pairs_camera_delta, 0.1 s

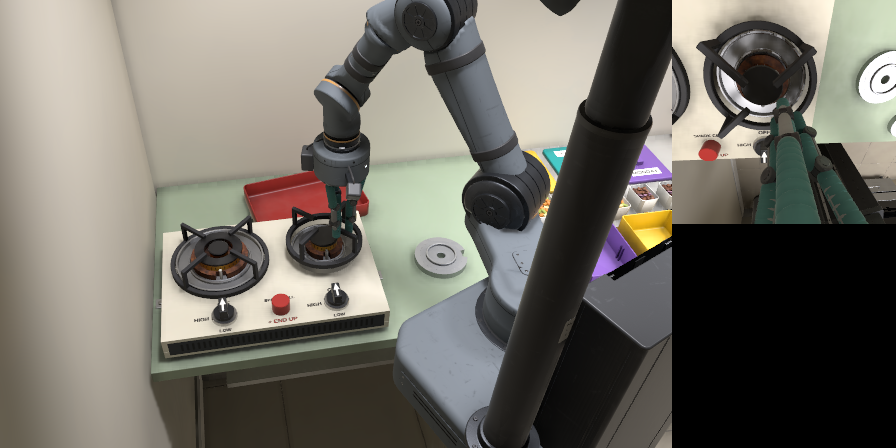R 10 6 1256, 0 74 67, 56 -55 61, 15. Base. Camera 987, 1 -74 -67

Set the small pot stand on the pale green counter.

position x=+10 y=-30 z=-16 rotation rx=+0.4 ry=-0.3 rz=+0.4 grip=-15 | base forward=+0 left=+0 turn_left=+0.0
